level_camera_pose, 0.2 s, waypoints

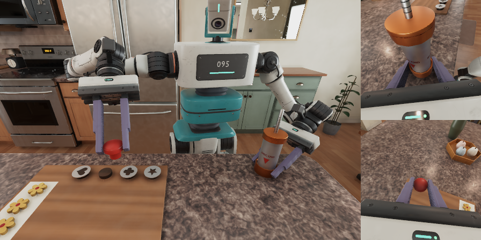R -140 209 293, 18 65 -74, -97 0 -24, 40. L 280 390 434, -71 61 -36, -44 0 90, 65. Base. Camera 411, 0 45 89, 100 0 0
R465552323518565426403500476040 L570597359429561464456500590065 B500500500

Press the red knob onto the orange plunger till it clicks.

R480547323527565429407500464030 L570597359429561465455500589055
